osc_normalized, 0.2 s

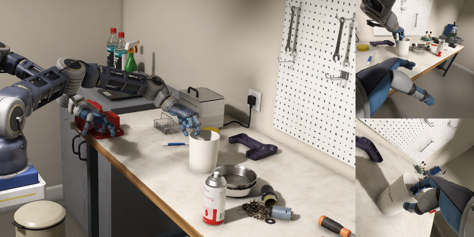R 889 -59 129, 16 -29 -94, 47 -82 33, 30, tips 12 18 104, 20 61 105, 5 61 105, -8 34 55. L 579 65 134, -29 -80 -53, -94 34 0, 81, tips 13 11 103, 20 -89 104, 5 -90 105, -8 -34 55. Camera -98 -1566 836, 49 80 -34, 86 -51 4

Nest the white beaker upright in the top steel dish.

[-0.002, -0.001, -0.072, 0.000, 0.000, 0.000, 0.25, 0.000, 0.000, 0.000, 0.000, 0.000, 0.000, 0.000, 0.000, 0.000, 0.000, 0.000, 0.000, 0.000, 0.000, 0.000, 0.000, 0.000, 0.000, -1.00, 0.000, 0.000, 0.000, 0.000, 0.000, 0.000, 0.000, 0.000, 0.000, 0.000, 0.000, 0.000]
